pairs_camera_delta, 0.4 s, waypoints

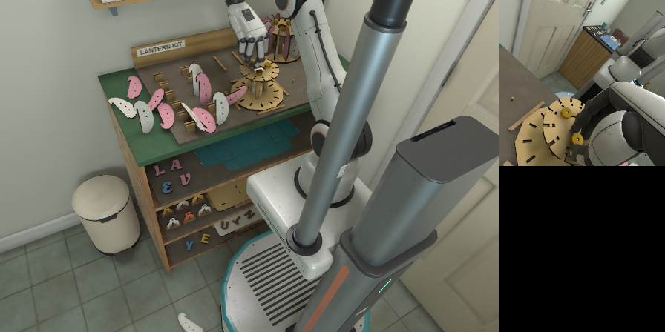R 9 -381 1246, -6 66 75, 63 61 -48, 18, tips 20 46 177, 34 85 178, 8 85 178, -14 58 82, -31 58 75. Base. Camera 1699, 7 -65 -75

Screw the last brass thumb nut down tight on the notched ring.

position x=-1 y=+1 z=+0 rotation rx=+0.0 ry=-0.7 rz=+0.0 grip=+7 thumb thumb_x=+0 thumb_y=-3 thumb_z=-1 index index_x=+0 index_y=+4 index_z=+0 middle middle_x=+0 middle_y=+4 middle_z=+0 ring ring_x=+0 ring_y=+0 ring_z=+1 little little_x=+1 little_y=+1 little_z=+0 | base forward=+0 left=+0 turn_left=+0.0
